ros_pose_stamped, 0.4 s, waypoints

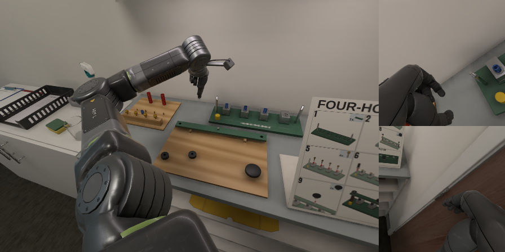R 347 -362 312, 0 0 -100, 100 0 0, 96, tips 15 -12 123, 21 106 124, 4 106 125, -13 107 122, -28 104 102. L 377 609 136, -9 9 -99, -66 -75 -1, 15, tips 15 -26 124, 15 -68 126, 6 -44 74, -10 -40 66, -21 -39 59. Base. Head 62 39. Camera 71 76 493, 31 69 -66, 88 -47 -7
right_pose: {position: {x: 0.3470, y: -0.3624, z: 0.3118}, orientation: {x: -0.707, y: -0.707, z: 0.000, w: 0.000}}
right_gripper: {position: 0.0960}
right_thumb: {thumb_x: 0.0150, thumb_y: -0.0120, thumb_z: 0.1231}
right_index: {index_x: 0.0211, index_y: 0.1056, index_z: 0.1242}
right_middle: {middle_x: 0.0040, middle_y: 0.1062, middle_z: 0.1253}
right_ring: {ring_x: -0.0125, ring_y: 0.1067, ring_z: 0.1216}
right_little: {little_x: -0.0282, little_y: 0.1044, little_z: 0.1022}
left_pose: {position: {x: 0.3771, y: 0.6091, z: 0.1358}, orientation: {x: -0.934, y: 0.350, z: 0.060, w: 0.028}}
left_gripper: {position: 0.0153}
left_thumb: {thumb_x: 0.0151, thumb_y: -0.0257, thumb_z: 0.1242}
left_index: {index_x: 0.0149, index_y: -0.0683, index_z: 0.1257}
left_middle: {middle_x: 0.0062, middle_y: -0.0435, middle_z: 0.0740}
left_ring: {ring_x: -0.0100, ring_y: -0.0404, ring_z: 0.0657}
left_little: {little_x: -0.0214, little_y: -0.0393, little_z: 0.0593}
base: {forward: 0.0000, left: 0.0000, turn_left: 0.000}
head: {pan: 1.085, tilt: 0.684}

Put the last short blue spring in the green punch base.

right_pose: {position: {x: 0.3464, y: -0.3622, z: 0.3120}, orientation: {x: -0.707, y: -0.707, z: 0.000, w: 0.000}}
left_pose: {position: {x: 0.2572, y: 0.7035, z: 0.1350}, orientation: {x: -0.970, y: 0.241, z: 0.028, w: 0.009}}
left_gripper: {position: 0.0158}
left_thumb: {thumb_x: 0.0152, thumb_y: -0.0255, thumb_z: 0.1243}
left_index: {index_x: 0.0147, index_y: -0.0681, index_z: 0.1256}
left_middle: {middle_x: 0.0060, middle_y: -0.0436, middle_z: 0.0736}
left_ring: {ring_x: -0.0101, ring_y: -0.0397, ring_z: 0.0661}
left_little: {little_x: -0.0212, little_y: -0.0392, little_z: 0.0593}
base: {forward: -0.0001, left: 0.0001, turn_left: 0.000}
head: {pan: 1.082, tilt: 0.683}
